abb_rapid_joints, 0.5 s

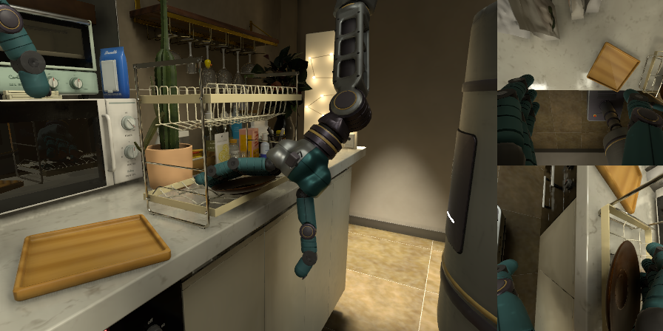R joints 32 65 10 131 -23 -40 -24, 553 -72 -28, 50 46 -73, 82 2 57, 202, tips 0 -150 209, 37 148 215, 0 148 215, -37 148 215. L joints 6 31 -8 95 -20 51 89, 683 387 287, 0 0 -100, 0 -100 0, 202, tips 0 120 232, 37 -117 234, 0 -117 234, -37 -117 234. Torso joints 235. Camera 186 486 256, 53 -82 -21, -84 -54 -2
T_ROB_R: MoveAbsJ [32.3,65.1,10.0,131.5,-23.4,-40.4,-24.0], vmax, fine, tool0;
T_ROB_R: g_MoveTo 201.7;
T_ROB_R: Set_thumb [0.0,-149.5,208.7];
T_ROB_R: Set_index [36.8,148.3,215.0];
T_ROB_R: Set_middle [0.0,148.3,215.0];
T_ROB_R: Set_ring [-36.8,148.0,214.7];
T_ROB_L: MoveAbsJ [6.5,30.6,-7.9,95.2,-19.9,51.4,88.9], vmax, fine, tool0;
T_ROB_L: g_MoveTo 201.7;
T_ROB_L: Set_thumb [0.0,119.6,231.8];
T_ROB_L: Set_index [36.8,-116.9,234.5];
T_ROB_L: Set_middle [0.0,-116.9,234.5];
T_ROB_L: Set_ring [-36.8,-116.9,234.5];
Set_torso [235.3];

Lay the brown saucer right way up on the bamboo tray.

T_ROB_R: MoveAbsJ [32.7,62.3,11.5,133.5,-21.8,-38.9,-24.2], vmax, fine, tool0;
T_ROB_R: Set_thumb [0.0,-149.6,209.1];
T_ROB_R: Set_index [36.9,148.6,214.8];
T_ROB_R: Set_middle [0.0,148.6,214.8];
T_ROB_R: Set_ring [-36.9,146.6,215.0];
T_ROB_L: MoveAbsJ [6.5,30.5,-7.9,95.3,-19.9,51.4,88.9], vmax, fine, tool0;
